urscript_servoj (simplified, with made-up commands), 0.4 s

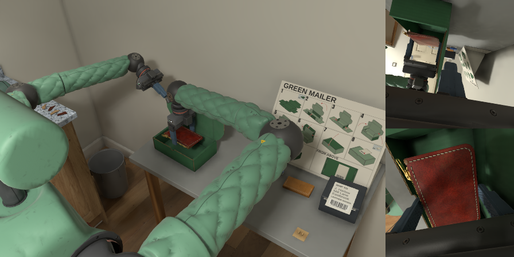R joints 89 6 -99 84 90 -80 -7, 757 223 88, 0 0 -100, 100 -7 0, 94. L joints 75 58 -80 73 145 -79 89, 861 408 162, -10 -88 -47, 99 -11 0, 0. Torso joints 688. Base. Camera -44 -540 1007, 58 52 -63, 62 -78 -7
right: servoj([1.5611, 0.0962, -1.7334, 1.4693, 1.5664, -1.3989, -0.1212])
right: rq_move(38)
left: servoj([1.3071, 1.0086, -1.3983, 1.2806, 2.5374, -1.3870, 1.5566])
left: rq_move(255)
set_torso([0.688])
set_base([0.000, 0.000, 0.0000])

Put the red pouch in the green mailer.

right: servoj([1.5500, 0.0951, -1.7379, 1.4610, 1.5582, -1.3927, -0.1441])
right: rq_move(78)
set_base([0.000, 0.000, -0.0007])
